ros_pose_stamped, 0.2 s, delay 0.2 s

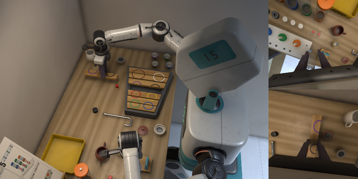R 597 -335 70, 1 0 -100, 0 -100 0, 35. L 330 220 138, 0 0 -100, 52 -86 0, 41. Base. Camera 231 609 1159, 13 -62 -78, -98 -19 -1
right_pose: {position: {x: 0.5968, y: -0.3349, z: 0.0703}, orientation: {x: 1.000, y: -0.002, z: 0.004, w: 0.002}}
right_gripper: {position: 0.0350}
left_pose: {position: {x: 0.3299, y: 0.2198, z: 0.1376}, orientation: {x: -0.964, y: -0.267, z: -0.001, w: 0.000}}
left_gripper: {position: 0.0410}
base: {forward: 0.0000, left: 0.0000, turn_left: 0.000}

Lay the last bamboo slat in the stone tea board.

right_pose: {position: {x: 0.5071, y: -0.3200, z: 0.0931}, orientation: {x: 1.000, y: -0.002, z: 0.000, w: -0.002}}
right_gripper: {position: 0.0259}
left_pose: {position: {x: 0.3299, y: 0.2199, z: 0.1376}, orientation: {x: -0.964, y: -0.268, z: -0.001, w: 0.000}}
